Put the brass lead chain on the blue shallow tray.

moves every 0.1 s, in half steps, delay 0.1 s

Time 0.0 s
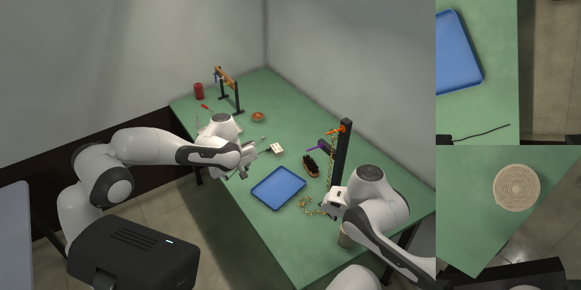C542 R581751411497599510588507454080e617704291 L488748475510599496409508460080e401654401

hold
L506494498499500498500
L516482498496498495491
L532462496495496489500
L550442493494494485493
L560428491491494482500
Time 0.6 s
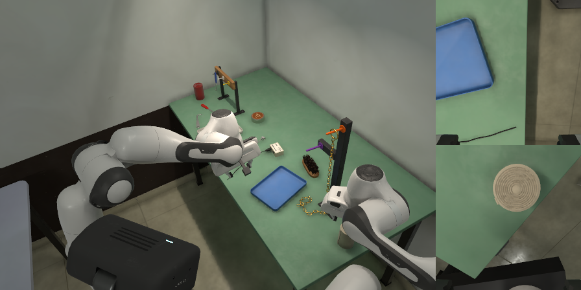C542 R581751411497599510588507454080e617704291 L495740474517598493411513457064e402654401

L566424491489494478492
L566424491488494477500
L567422490489492478493
L567422490489492478500
L567422490489494475493
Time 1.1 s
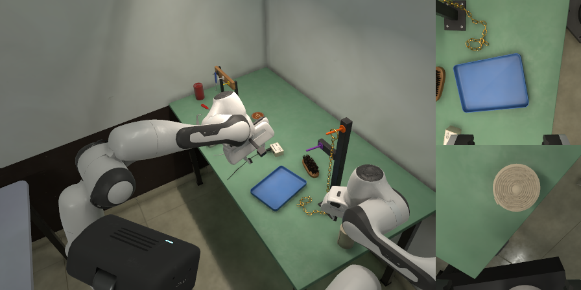C542 R581751411497599510588507454080e617704291 L513719471537592485418525449049e404655401

L568422492489494475500
L568422492488492477493
L567424490488492477500
L567422490491494477493
L567422490491494477500
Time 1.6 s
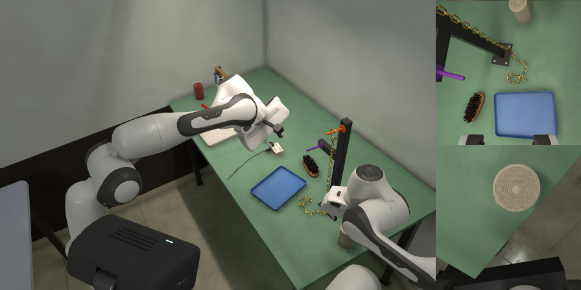C542 R581751411497599510588507454080e617704291 L532697468556580479428535441028e408658405

L570424491488492477496
L571430488489492478500
L573440484492494479500
L562460487493496483500
L546478488496498488500
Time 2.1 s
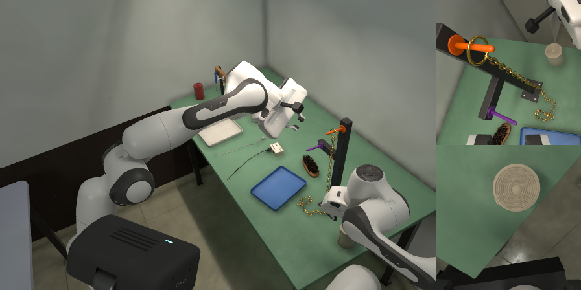C542 R581751411497599510588507454080e617704291 L550680464571566476438541433024e417664409

L525490494498498494500
L509498496
hold
L500502500
hold
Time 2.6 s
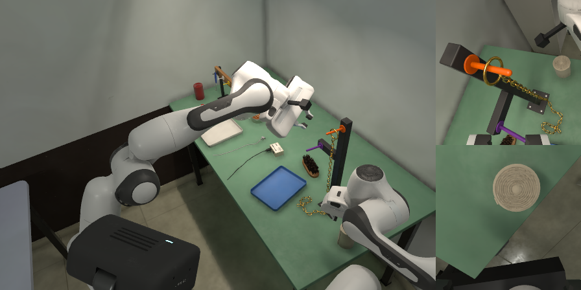C542 R581751411497599510588507454080e617704291 L553679463573564476440542432024e418666409

L506502501
L517506503
L534514505
L553522508
L563528508
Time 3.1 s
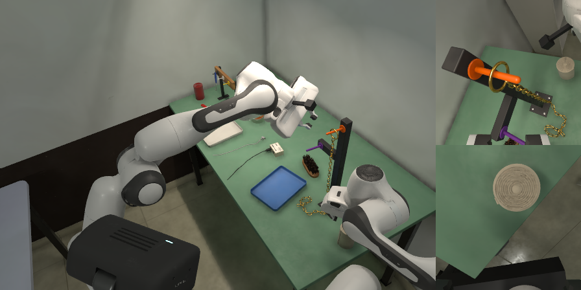C542 R581751411497599510588507454080e617704291 L560681464572565476440542432024e425673412

L566530506
L554528500
L536530491
L521526485
L513520483
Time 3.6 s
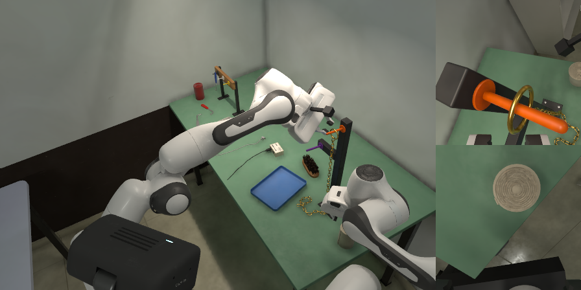C542 R581751411497599510588507454080e617704291 L572689463573564476440542432024e437688414

L509522486
L505516489
L504512492
L502506496
hold
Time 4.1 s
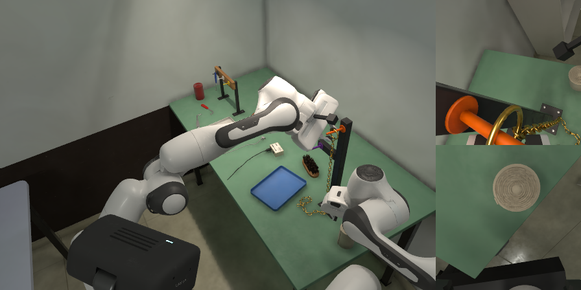C542 R581751411497599510588507454080e617704291 L574693460573564476440542432024e436685413

hold
L500502500500500500476
hold
hold
hold
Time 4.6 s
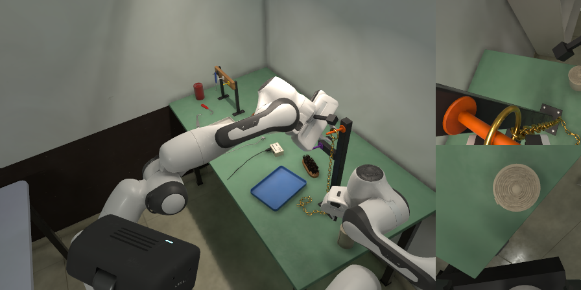C542 R581751411497599510588507454080e617704291 L574693460573564476440542432023e435685413

hold
hold
hold
hold
hold
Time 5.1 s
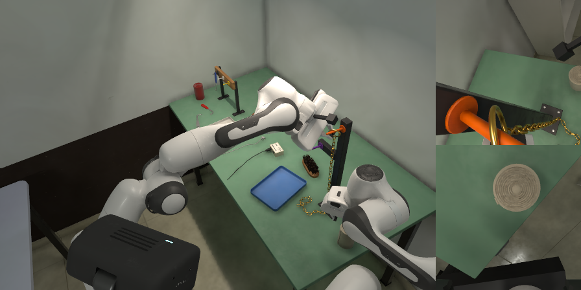C542 R581751411497599510588507454080e617704291 L574693460573564476440542432004e435685413

hold
hold
L496496498
L491490494
L479486488
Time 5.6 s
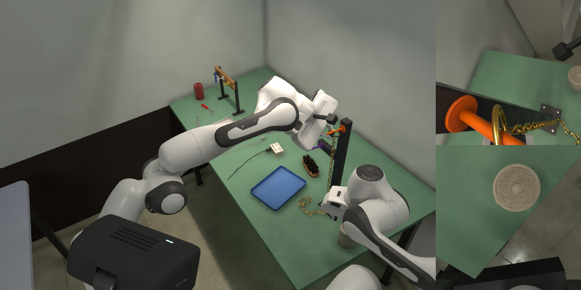C542 R581751411497599510588507454080e617704291 L573692460573564476440542432004e434683413

L467486482
L455486479
L453486477500498500500
L456472478499496498500
L461448481498492494500
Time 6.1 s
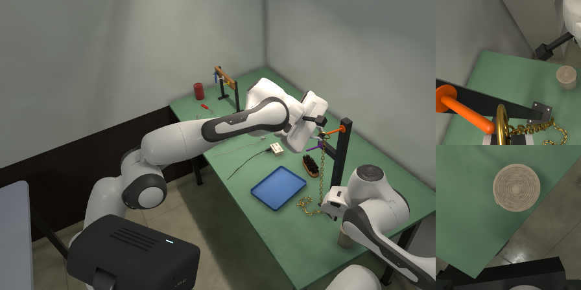C542 R581751411497599510588507454080e617704291 L562688454574563477442543431004e421667407

L475420489499486488500
L488402497498480484500
L494394502498478484500
L492390509500478483500
L487388517501478484500
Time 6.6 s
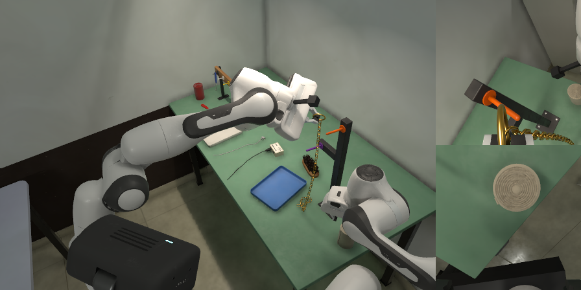C542 R581751411497599510588507454080e617704291 L558665453584553488459548422004e415660401

L482392523501480487500
L473396530502480489500
L467398536503482490500
L462400540503482490500
L459406545502484493500
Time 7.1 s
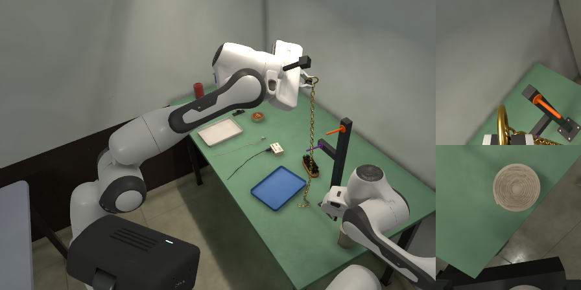C542 R581751411497599510588507454080e617704291 L550633462590543507482552416004e413659400

L457408546501484494500
L457412546502486496500
L462426543502488496500
L462438543502488496500
L462460543500490497500
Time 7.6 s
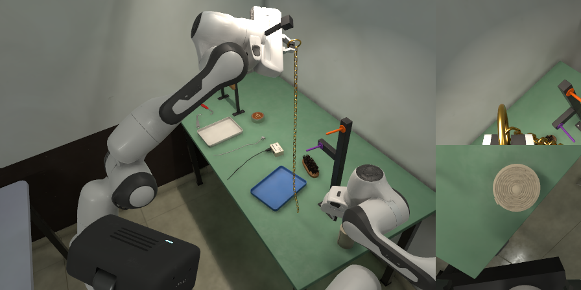C542 R581751411497599510588507454080e617704291 L539611475590540519495553416004e419665407

L459480542502490499500
L460494544502492499500
L460496540502492499500
L466500538500494500500
L471498529500496500500
